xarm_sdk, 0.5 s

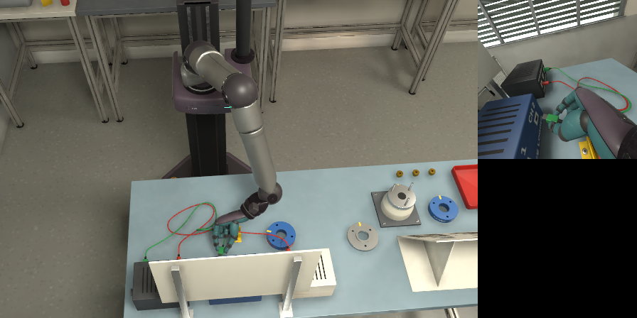R 620 37 48, 69 -24 -68, -35 -94 -2, 4, tips 17 33 125, 16 59 126, 7 45 63, -10 43 55, -22 42 51. Base. Camera 1313 33 1471, -59 5 -81, 7 100 1
arm.set_servo_cartesian([620.2, 37.4, 48.1, -178.1, -46.9, -21.6])
arm.set_gripper_position(34)
arm.move_thumb(16.8, 33.2, 124.6)
arm.move_index(15.8, 58.9, 125.7)
arm.move_middle(6.9, 45.3, 62.5)
arm.move_ring(-10.1, 43.3, 55.5)
arm.move_little(-22.2, 42.2, 50.8)
base.move(0.0, 0.0, 0.0)

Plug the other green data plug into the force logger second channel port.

arm.set_servo_cartesian([632.4, 37.2, 48.4, -176.3, -46.7, -24.0])
arm.set_gripper_position(0)
arm.move_thumb(17.8, 46.4, 120.6)
arm.move_index(18.0, 45.5, 120.8)
arm.move_middle(6.8, 44.5, 63.3)
arm.move_ring(-10.3, 43.5, 55.3)
arm.move_little(-21.8, 42.3, 50.9)
